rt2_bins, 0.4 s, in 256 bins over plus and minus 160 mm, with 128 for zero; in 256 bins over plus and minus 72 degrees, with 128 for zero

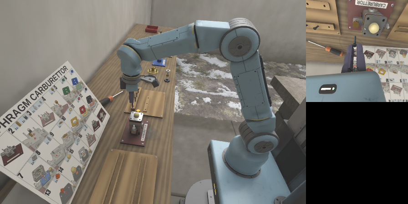R 577 -32 146, 0 -1 -100, -32 95 -1, 8. Camera 450 539 579, 5 -80 -60, -99 -13 8

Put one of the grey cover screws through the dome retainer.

0 121 171 137 128 128 146 231
